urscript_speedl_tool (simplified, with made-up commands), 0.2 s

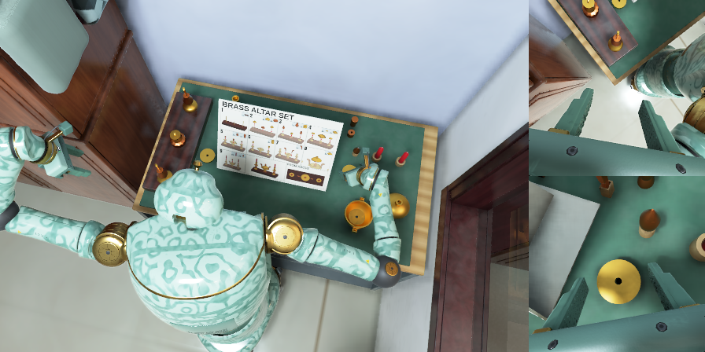R 290 1396 537, -19 85 50, 94 0 35, 76. L -535 1034 425, 28 95 15, 45 1 -89, 58. Base. Camera 1444, -2 94 35, 100 2 0

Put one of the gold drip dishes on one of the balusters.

right: speedl(in_tool([-0.038, -0.002, 0.059, 0.00, 0.00, 0.00]), a=5)
right: rq_move(80)
left: speedl(in_tool([0.000, 0.000, 0.000, 0.00, 0.00, 0.00]), a=5)
left: rq_move(121)
set_base([0.000, 0.000, 0.00])
